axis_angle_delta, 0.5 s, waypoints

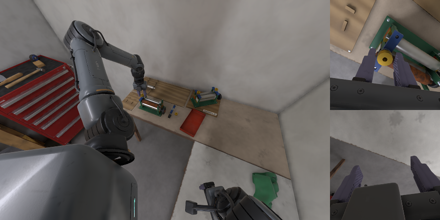R 320 24 243, 0 0 -100, 0 -100 0, 94. L 82 738 125, 0 0 -100, 98 -21 0, 35. Base. Head 82 52. Camera 171 74 754, 9 61 -79, 99 -14 0

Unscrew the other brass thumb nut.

right position: 0.0 0.0 0.0
left position: 0.0 0.0 0.0; rotation: 0.00 -0.01 -1.00 61.0
base: 0.0 0.0 0.0
head: -0.1 0.0
